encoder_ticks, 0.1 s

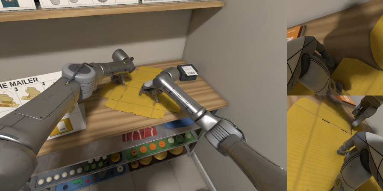R joints 49 14 -37 80 49 -70 -12, 708 30 14, 1 1 -100, 48 88 1, 74, tips 9 -11 133, 17 111 134, 6 47 80, -11 43 72. L joints 78 23 -92 36 74 -68 91, 848 243 12, -12 -17 -98, -56 -80 20, 24, tips 15 -22 122, 17 -79 124, 6 -47 80, -10 -43 72. Torso joints 749. Base. Head 5 44. Camera 136 8 591, 71 6 -70, 9 -100 0
2604,2206,1621,2960,2611,1250,1911,74,9,-11,133,17,111,134,6,47,80,-11,43,72,2933,2306,998,2454,2892,1274,3087,24,15,-22,122,17,-79,124,6,-47,80,-10,-43,72,749,0,0,2048,2106,2550

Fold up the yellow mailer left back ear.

2598,2205,1619,2948,2614,1258,1901,60,11,4,137,18,99,137,6,47,80,-11,43,72,2931,2296,998,2431,2897,1277,3075,24,15,-23,123,17,-78,124,6,-47,80,-11,-43,71,748,0,0,2048,2106,2550
